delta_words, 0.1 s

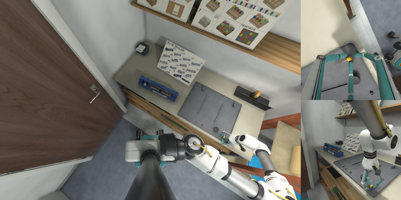R 647 1076 56, 8 99 12, -100 8 5, 29, tips 0 -21 200, 18 10 200, -18 11 200. Base. Camera 1099, -1 93 36, 100 1 0

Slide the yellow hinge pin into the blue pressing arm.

R down 2 near 1 tipaway 0 open 1t500500500i500500500m500500500 B500500500
